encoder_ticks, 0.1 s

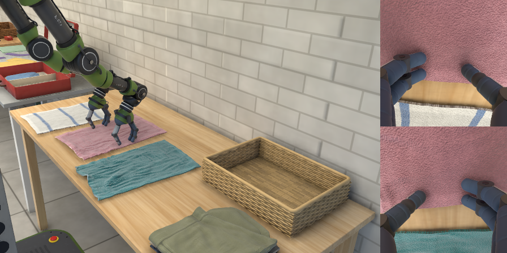R joints -16 25 38 8 -101 11, 469 -95 20, 0 0 -100, 100 6 0, 45, tips 0 -32 145, 12 30 146, -12 30 147. L joints -9 19 47 8 -105 12, 457 145 19, 0 0 -100, -100 -6 0, 44, tips 0 32 146, 12 -30 146, -12 -30 146. Torso joints 820. Base. Camera -275 -1472 777, 58 71 -41, 78 -63 2
1868,2329,2476,2141,894,2177,45,0,-32,145,12,30,146,-12,30,147,1944,2260,2583,2141,857,2180,44,0,32,146,12,-30,146,-12,-30,146,820,0,0,2048

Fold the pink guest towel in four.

1868,2332,2467,2141,899,2176,45,0,-32,145,12,30,146,-12,30,147,1944,2263,2573,2142,861,2178,46,0,32,146,12,-31,147,-12,-32,147,820,0,0,2048
